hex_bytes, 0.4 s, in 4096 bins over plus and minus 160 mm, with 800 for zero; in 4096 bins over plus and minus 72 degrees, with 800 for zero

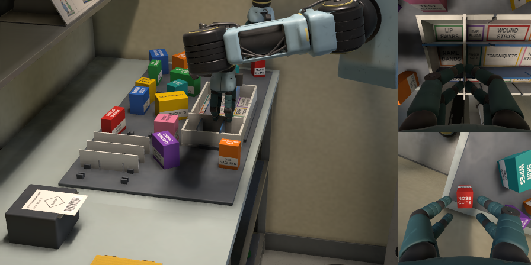R 198 697 2038, -1 100 0, -98 -1 -19, 44, tips 19 -30 131, 19 30 131, -19 31 131, -19 -31 131. L 65 737 1578, 0 100 -1, 21 1 98, 0, tips 19 6 130, 19 -7 131, -19 -7 130, -19 7 130. Base. Camera 810, 0 45 89, 100 0 0

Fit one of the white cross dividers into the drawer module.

80080080080080080098280080080080080080080080080080080080080780285E800800800FFF800800800800800800800800800800800800800800800
